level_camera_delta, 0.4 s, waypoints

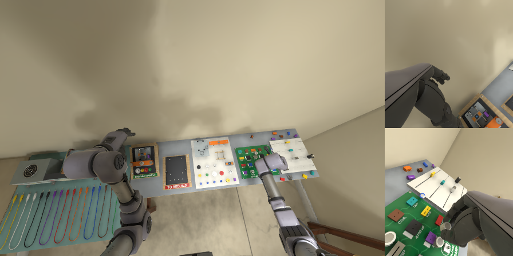R 522 859 161, 0 100 1, 99 0 11, 14, tips 15 32 125, 22 61 126, 5 60 125, -12 41 58, -27 38 54. L -290 557 178, -7 100 6, -5 5 -100, 96, tips 15 12 123, 26 -105 124, 5 -106 125, -16 -106 122, -40 -102 103. Base. Head -6 64. Camera 930, 0 90 43, 100 0 0

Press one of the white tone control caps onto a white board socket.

R488509461500500500486t502513496i499491497m500496498r500501498l500501498 L500500500500500500500t500500500l500500500 B500500500
